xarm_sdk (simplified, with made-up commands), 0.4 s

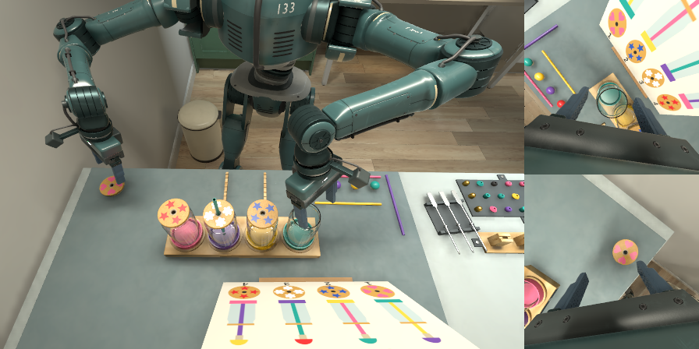R 485 -321 130, 21 -12 -97, -46 -89 1, 86. L 509 224 215, 18 26 -95, 83 -56 0, 79. Base. Camera 770 156 726, -52 -11 -84, -24 97 2
right.set_servo_cartesian([485.2, -321.4, 130.3, 179.3, -13.9, -27.4])
right.set_gripper_position(668)
left.set_servo_cartesian([509.0, 224.4, 214.6, -180.0, -18.3, 56.0])
left.set_gripper_position(613)
base.move(0.0, 0.0, 0.0)

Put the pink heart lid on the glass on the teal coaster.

right.set_servo_cartesian([486.2, -357.1, 86.4, 179.8, -18.8, -42.7])
left.set_servo_cartesian([501.1, 296.8, 261.8, -179.3, -15.9, 43.4])
left.set_gripper_position(459)
